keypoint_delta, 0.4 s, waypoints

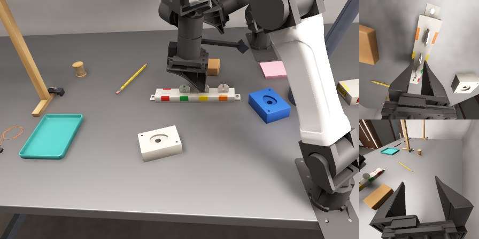R 7 388 972, -91 25 -33, -37 -14 92, 75. L 18 469 669, -14 99 3, -10 2 -99, 24. Camera 513, -6 66 75, 100 9 0

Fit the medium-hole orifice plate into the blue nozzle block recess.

R500500500 L491494503500500501500499501
